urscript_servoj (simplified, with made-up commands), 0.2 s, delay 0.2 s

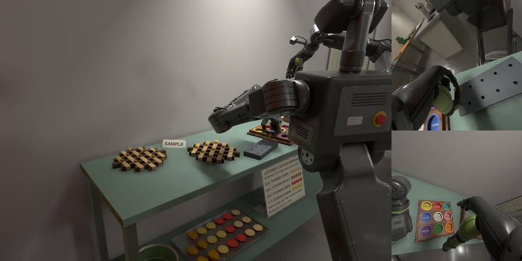R joints 117 36 -84 109 -98 93 -108, 463 -106 328, 1 0 -100, 100 0 1, 96, tips 15 -12 123, 21 106 124, 4 106 125, -13 107 122, -28 104 102. L joints 60 20 -59 88 97 -98 -73, 402 26 61, 1 0 -100, 73 68 1, 2, tips 17 -34 106, 20 -57 108, 7 -44 66, -10 -40 58, -21 -40 53. Torso joints 416. Base. Camera -663 638 484, 92 -21 -32, -22 -98 0
right: servoj([2.0470, 0.6361, -1.4600, 1.9099, -1.7046, 1.6231, -1.8801])
right: rq_move(0)
right: set_thumb([0.015, -0.012, 0.123])
right: set_index([0.021, 0.106, 0.124])
right: set_middle([0.004, 0.106, 0.125])
right: set_ring([-0.013, 0.107, 0.122])
right: set_little([-0.028, 0.104, 0.102])
left: servoj([1.0550, 0.3476, -1.0260, 1.5310, 1.6871, -1.7149, -1.2827])
left: rq_move(250)
left: set_thumb([0.017, -0.034, 0.106])
left: set_index([0.020, -0.057, 0.108])
left: set_middle([0.007, -0.044, 0.066])
left: set_ring([-0.010, -0.040, 0.058])
left: set_little([-0.021, -0.040, 0.053])
set_torso([0.416])
set_base([0.000, 0.000, 0.0000])

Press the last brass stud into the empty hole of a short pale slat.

left: servoj([0.9585, 0.6671, -0.9077, 1.7934, 1.7516, -1.6168, -1.1061])
left: rq_move(255)
left: set_thumb([0.019, -0.042, 0.102])
left: set_index([0.021, -0.048, 0.103])
left: set_middle([0.007, -0.044, 0.063])
left: set_ring([-0.010, -0.041, 0.056])
left: set_little([-0.021, -0.041, 0.051])
